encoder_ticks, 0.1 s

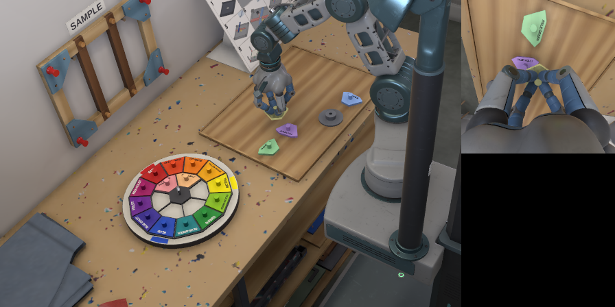R joints 65 -72 20 113 0 47 40, 484 -109 92, 0 0 -100, 83 -55 0, 10, tips 0 -14 156, 14 0 156, 0 15 156, -14 0 156. Torso joints 577. Base. Camera -376 1017 1388, 48 -50 -72, -80 -58 -13
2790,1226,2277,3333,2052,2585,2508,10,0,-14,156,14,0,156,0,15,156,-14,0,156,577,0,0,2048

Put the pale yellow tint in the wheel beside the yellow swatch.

2739,1166,2301,3296,2049,2596,2814,0,0,-10,154,5,0,152,0,6,151,-5,0,152,577,0,0,2048
